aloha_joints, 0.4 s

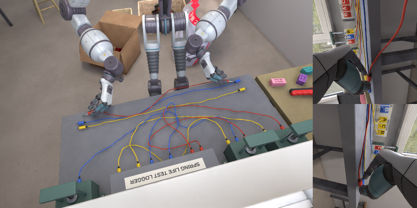R joints -15 42 -18 123 -49 -61 23, 413 -423 25, 32 -81 -49, 94 34 5, 10, tips 21 37 153, 23 79 155, 9 54 93. L joints -20 31 -35 128 -69 -80 26, 277 289 25, 20 85 -49, -98 20 -6, 9, tips 21 -37 153, 23 -79 155, 8 -54 93. Torso joints 529. Camera 966 -82 828, -57 -1 -82, 6 100 -6
[-0.349, 0.548, -0.609, 2.234, -1.203, -1.390, 0.454, 0.07, 0.021, -0.037, 0.153, 0.023, -0.079, 0.155, 0.008, -0.054, 0.093, -0.269, 0.729, -0.311, 2.147, -0.852, -1.058, 0.401, 0.08, 0.021, 0.037, 0.153, 0.023, 0.079, 0.155, 0.009, 0.054, 0.093, 0.529]

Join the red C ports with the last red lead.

[-0.343, 0.544, -0.611, 2.205, -1.206, -1.379, 0.476, 0.08, 0.021, -0.037, 0.153, 0.023, -0.079, 0.155, 0.008, -0.054, 0.093, -0.260, 0.724, -0.322, 2.117, -0.867, -1.045, 0.424, 0.08, 0.021, 0.037, 0.154, 0.023, 0.080, 0.155, 0.009, 0.054, 0.093, 0.529]
